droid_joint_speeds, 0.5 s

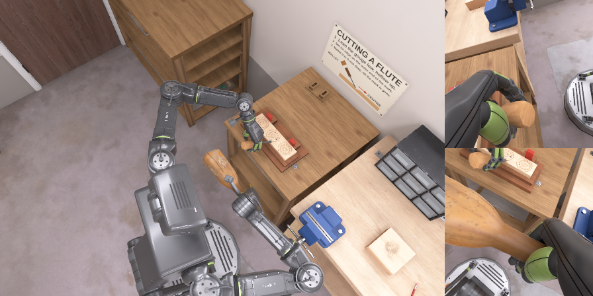R joints 82 17 -78 132 70 -93 103, 272 49 1036, -37 16 -91, 91 25 -33, 0, tips 13 49 119, 20 42 122, 6 35 118, -11 44 118, -27 46 108. L joints 82 69 -89 100 115 -67 -31, 408 278 975, -32 -3 -95, -48 87 14, 24, tips -10 -28 119, 23 -63 124, 6 -71 126, -10 -43 56, -22 -41 51. Torso joints 463. Base. Camera 107 -254 2278, 14 39 -91, 93 -37 -2

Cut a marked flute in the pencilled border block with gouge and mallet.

[-0.01, 0.01, 0.00, 0.01, 0.00, 0.01, -0.01, 1.00, 0.000, 0.000, 0.000, 0.000, 0.000, 0.000, 0.000, 0.000, 0.000, 0.000, 0.000, 0.000, 0.000, 0.000, 0.000, 0.00, 0.00, 0.00, 0.00, 0.00, 0.00, 0.00, 0.90, -0.003, 0.001, -0.001, 0.000, 0.000, 0.000, 0.000, 0.000, 0.000, 0.000, 0.000, 0.000, 0.000, 0.000, 0.000, 0.000, 0.000, 0.000, 0.000]
